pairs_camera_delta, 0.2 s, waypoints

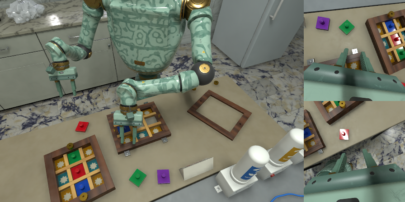R -396 -35 875, 4 92 39, -99 9 -12, 50. L -97 161 762, -4 97 25, -100 -5 3, 38. Base. Camera 761, 1 -67 -74

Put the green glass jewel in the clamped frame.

R: position x=+0 y=+0 z=+0 | L: position x=+13 y=+26 z=-24 rotation rx=+0.0 ry=+6.2 rz=+6.8 | base forward=+0 left=+0 turn_left=+0.0
